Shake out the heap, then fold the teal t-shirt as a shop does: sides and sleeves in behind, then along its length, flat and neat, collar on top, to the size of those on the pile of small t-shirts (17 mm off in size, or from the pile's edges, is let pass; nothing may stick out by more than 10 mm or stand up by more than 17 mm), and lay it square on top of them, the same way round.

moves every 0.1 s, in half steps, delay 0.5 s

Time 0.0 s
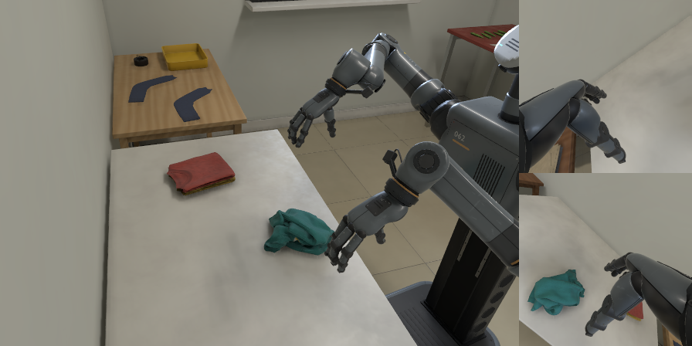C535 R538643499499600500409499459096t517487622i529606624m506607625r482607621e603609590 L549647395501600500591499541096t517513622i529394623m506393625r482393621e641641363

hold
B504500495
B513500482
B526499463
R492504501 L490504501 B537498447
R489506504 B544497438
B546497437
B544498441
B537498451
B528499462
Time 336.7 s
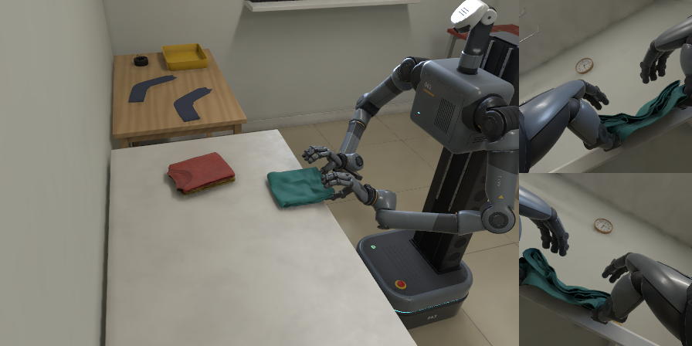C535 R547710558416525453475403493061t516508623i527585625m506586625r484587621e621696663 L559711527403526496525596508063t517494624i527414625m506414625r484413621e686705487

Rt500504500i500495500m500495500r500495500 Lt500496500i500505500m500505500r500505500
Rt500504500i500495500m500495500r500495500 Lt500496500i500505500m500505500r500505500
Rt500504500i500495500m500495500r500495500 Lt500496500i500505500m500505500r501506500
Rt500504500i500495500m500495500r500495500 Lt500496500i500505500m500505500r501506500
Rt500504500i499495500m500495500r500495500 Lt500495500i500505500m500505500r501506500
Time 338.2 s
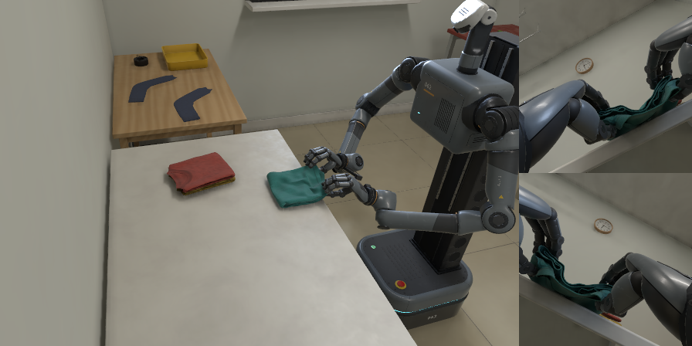C535 R547710558416525453475403493022t517525624i525562625m506564625r486564621e621696663 L559711527403526496525596508023t517476624i525437625m506436625r486437621e686705487

Rt500506500i499493499m500494500r500495500 Lt500493499i499507498m500506499r501506500
Rt500508499m500494499r500495500 Lt500492499m500506499r501506500
Rt500507499m500498499r501494500 Lt500496499i500503499m500507499
Rt501513496i499492497m500496497 Lt501490497i500506498m500503498
Rt502519494i499488496m500494497 Lt501483495i499510497m500505497
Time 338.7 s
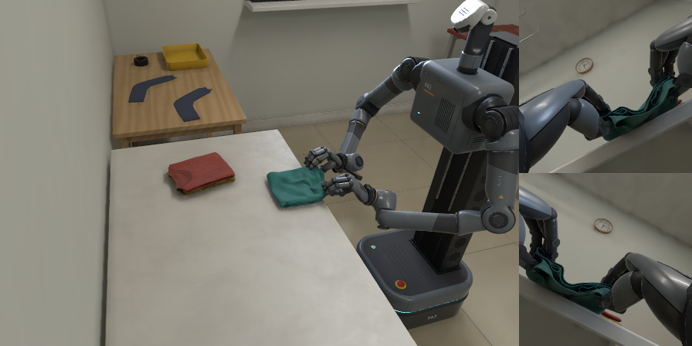C535 R547710558416525453475403493007t517531624i524554626m506555625r487556621e621696663 L559711527403526496525596508007t517468624i524446626m506444625r487446621e686705487

Rt502521493i499487495m500493497 Lt502478493i499513495m500505496
hold
R502502499i499487495 L502502499
R502504499 L502504499t502478493
R503504501 L503504501
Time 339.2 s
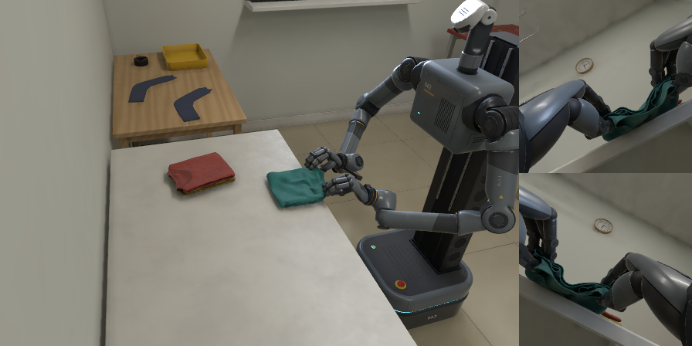C535 R547710558416525453475403493004t517532625i524553625m506553625r487548621e621696663 L559711527403526496525596508004t517468624i524448625m506448626r487453621e686705487

R503504501 L503504501
R503504501 L503504501
R502504499 L502504499
R502504499 L502504499
R503504501 L503504501
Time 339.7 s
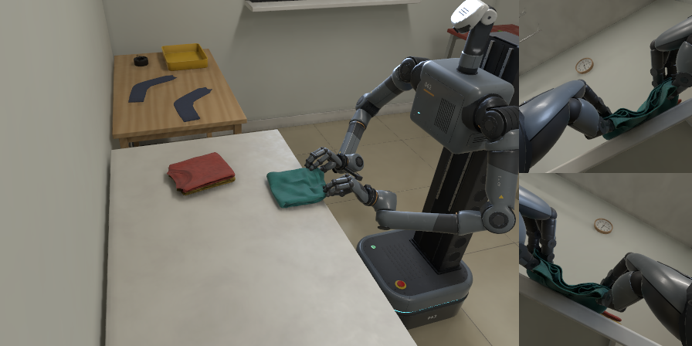C535 R548710558416525453475403493003t517532625i524551625m506552626r487547621e621696662 L559712527403526496525596508003t516468625i524450625m506447625r487453621e686705487

R503504501 L503504501
R503504501 L503504501
R502504499 L502504499
R502504499 L502504499
R503504501 L503504501
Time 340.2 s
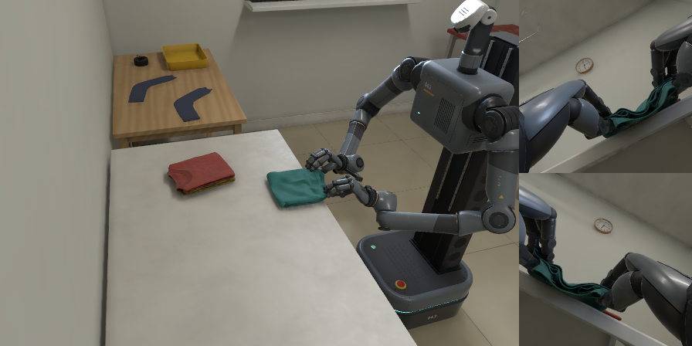C535 R548711558416525453475403493003t517532625i524551625m506552626r487547621e622697662 L560713527403526496525596508003t516468625i524450625m506447625r487453621e687705487

R503504501 L503504501
R503504501 L503504501
R502504499 L503504501
R502504499 L502506499
R503504501
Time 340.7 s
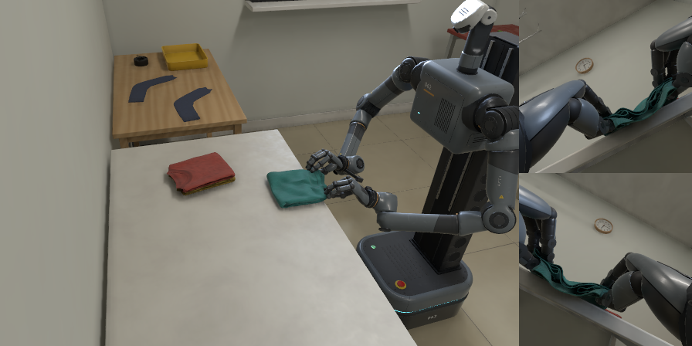C535 R549713559416525453475403493003t517532625i524551625m506552626r487547621e622697662 L561714527403526496525596508003t516468625i524450625m506447625r487453621e687705487

R503504501 L501504502
R503504501 L503504501
R503504501 L503504501
L503504501
hold
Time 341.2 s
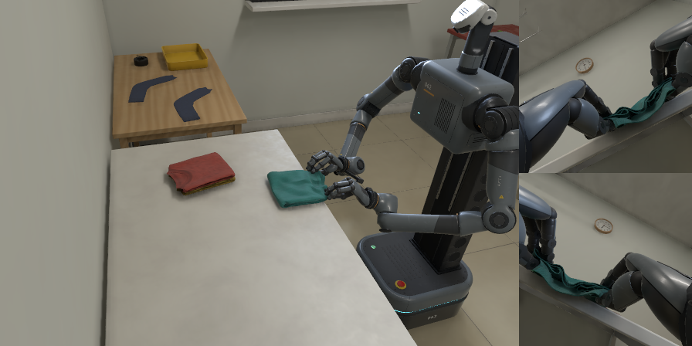C535 R549714559416525453475403493003t517532625i524551625m506552626r487547621e622697662 L561715527403526496525596508003t516468625i524450625m506447625r487453621e687705487

hold
hold
hold
hold
hold
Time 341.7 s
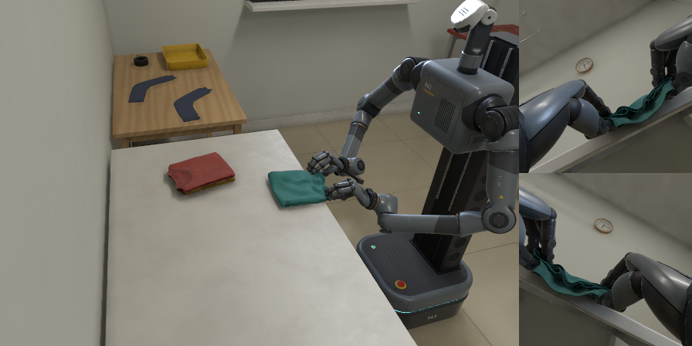C535 R550715559416525453475403493003t517532625i524551625m506552626r487547621e623697662 L562716527403526496525596508003t516468625i524450625m506447625r487453621e687705488

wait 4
R500496500501500497500 L500496500499500498500
R500492500502500493500 L500490500501500496500
R498484501503500491500 L497484499503500491500
R496478499504500486500 L497478499504500486500
R496474499505500484500 L495474497505500484500e525508519
R496472499506500481500 L495472497504500482500e527512531
R494470500506500481500 L495470497504500482500e523512539
R491470499504500482500 L493470498506500479500e521516552
R491470499504500482500 L491470499506500479500
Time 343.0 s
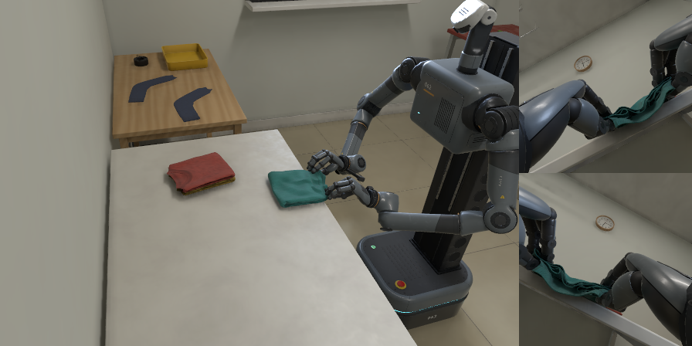C535 R550713559417530453471405492003t517532625i524551625m506552625r487547621e623697663 L561714527405530496529595508003t516468625i524450625m506447625r487453621e689705488

R489470499506500481500 L491468497506498481500
R489472497504500482500 L490468495505498484500e504516602
R489474497505500484500 L489470493504500486500e485506530
R486476496505500484500 L487474494503500484500e468500462
R484472495506500481500 L485476494504500482500e456496432
